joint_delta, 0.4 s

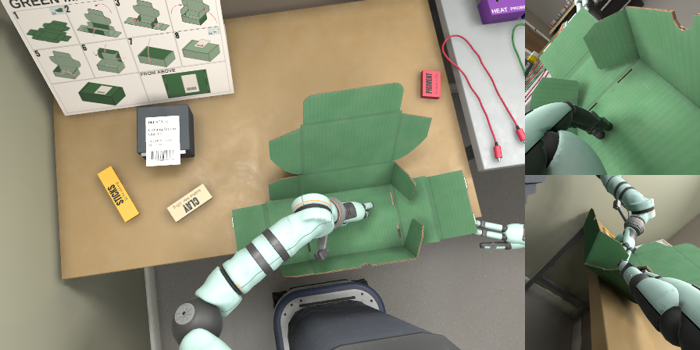R joints -9 38 10 107 118 -88 -45, 332 -305 852, 13 31 -94, 37 86 33, 24, tips 47 87 62, 22 120 82, 4 128 87. L joints 46 30 -56 92 85 -65 -9, 421 -2 833, 1 -2 -100, -13 99 -2, 81, tips 13 6 103, 18 -89 104, 3 -90 104. Torso joints 292. Base. Camera 354 203 1810, 20 -3 -98, -15 -99 0

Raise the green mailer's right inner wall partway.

R656530390495533457586501t500500500i500500499m499501498 L501495494488500496499500t501499500i500500500m501499502 B500500500
